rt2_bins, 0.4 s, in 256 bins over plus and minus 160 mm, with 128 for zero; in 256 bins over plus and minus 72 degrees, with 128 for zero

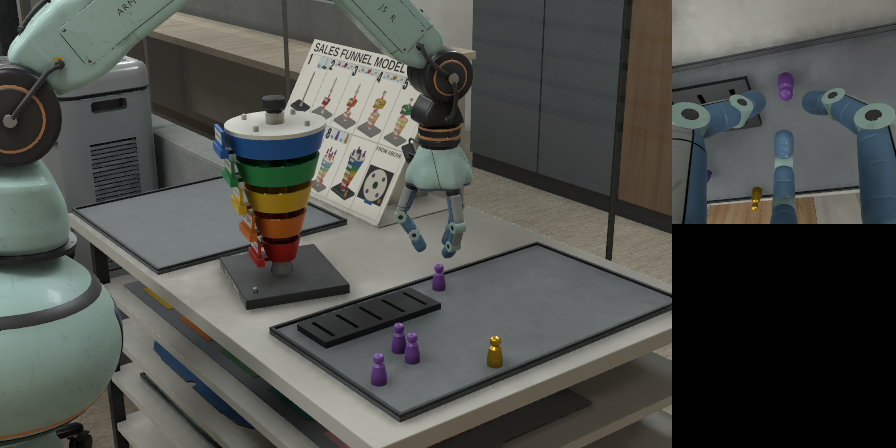R 527 -139 862, 0 -1 -100, 78 -63 0, 35, tips 0 -26 146, 22 13 146, -22 13 147. Base. Camera -327 -1188 1389, 51 79 -34, 83 -55 -3

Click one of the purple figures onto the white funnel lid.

0 130 129 97 128 127 128 192 128 128 128 128 128 128 128 128 128 128 128 128
